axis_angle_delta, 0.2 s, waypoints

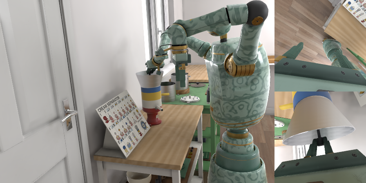R 493 -260 364, 34 -73 -60, 91 42 1, 22. L 389 381 424, 0 0 -100, 0 -100 0, 110. Base. Camera 554 1473 662, 2 -97 -24, -100 0 -8

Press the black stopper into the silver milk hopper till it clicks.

right position: 0.0 -0.1 0.2; rotation: 0.82 0.58 0.01 0.7; gripper: 0.0
left position: 0.1 -0.1 0.1; rotation: 0.78 0.61 0.15 0.1
base: 0.0 0.0 0.0
